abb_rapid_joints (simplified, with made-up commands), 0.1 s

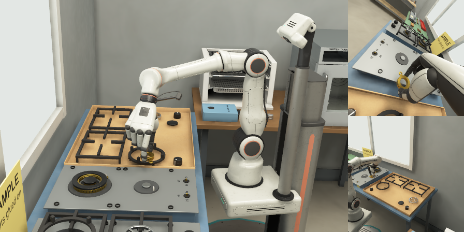R joints 1 -5 109 15 77 -102, 511 118 908, 0 -2 -100, 40 92 -2, 29, tips 21 33 176, 21 102 178, 9 64 89, -14 61 79, -31 59 72. Torso joints 289. Base. Camera 693 1607 1676, -17 -91 -38, -98 17 3
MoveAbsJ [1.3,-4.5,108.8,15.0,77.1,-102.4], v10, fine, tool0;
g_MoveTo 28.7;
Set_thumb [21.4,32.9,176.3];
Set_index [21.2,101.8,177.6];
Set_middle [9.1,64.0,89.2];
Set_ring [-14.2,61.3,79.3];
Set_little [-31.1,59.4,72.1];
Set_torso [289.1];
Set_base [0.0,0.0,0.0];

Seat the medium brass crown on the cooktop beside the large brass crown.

MoveAbsJ [-4.6,0.4,104.0,16.0,77.6,-103.7], v400, fine, tool0;
g_MoveTo 13.5;
Set_thumb [22.3,48.0,172.8];
Set_index [22.7,86.9,174.6];
Set_middle [9.1,63.4,89.6];
Set_ring [-14.6,61.0,79.4];
Set_little [-30.3,59.1,72.6];
Set_base [-0.1,-0.1,0.0];
